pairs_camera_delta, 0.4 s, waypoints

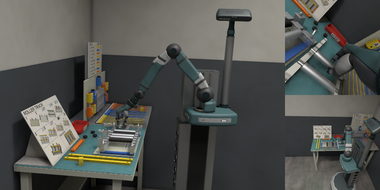R -143 190 1997, -4 97 24, -99 -6 8, 8, tips 15 30 124, 15 62 125, 7 44 63. Base. Camera 628, 4 -98 -19

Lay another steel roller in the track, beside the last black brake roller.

position x=+3 y=-70 z=-31 rotation rx=+1.2 ry=-3.5 rz=-2.7 grip=-8 thumb thumb_x=+1 thumb_y=+13 thumb_z=-4 index index_x=+2 index_y=-14 index_z=-4 middle middle_x=+0 middle_y=+0 middle_z=+0 | base forward=+0 left=+0 turn_left=+0.0
